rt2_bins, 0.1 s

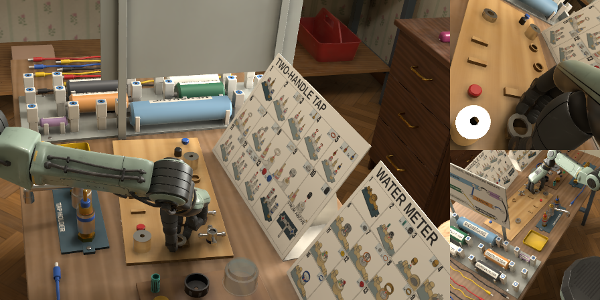R 661 51 28, 0 0 -100, 34 94 0, 31, tips 19 31 148, 31 83 150, 8 80 149, -13 49 77. Base. Camera 620 -978 929, 10 83 -55, 99 -6 9

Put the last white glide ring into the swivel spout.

0 128 128 128 128 128 128 219 128 128 128 128 128 128 128 128 128 128 128 127 128 128 128
